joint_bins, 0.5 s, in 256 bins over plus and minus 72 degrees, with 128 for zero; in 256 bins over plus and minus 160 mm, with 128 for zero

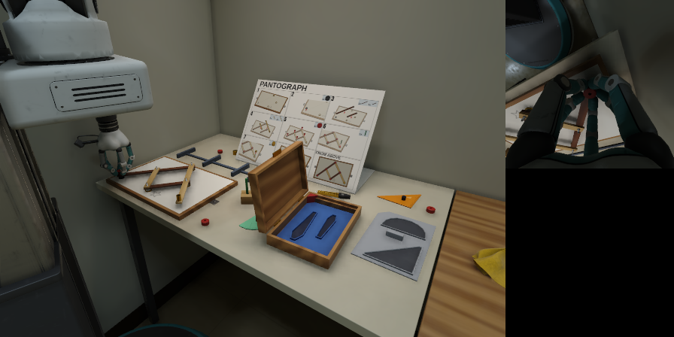R joints -80 60 110 0 10 51, 139 431 828, 0 0 -100, 88 48 0, 20, tips 0 -17 146, 14 -9 146, 14 11 145, -6 18 147, -18 -2 146. Torso joints 863. Base. Camera 35 -615 1266, 48 76 -43, 84 -54 -2

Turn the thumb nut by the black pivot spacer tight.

128 128 128 128 128 129 52 128 123 128 134 128 128 131 135 128 124 131 127 125 124 128 128 128 128 128
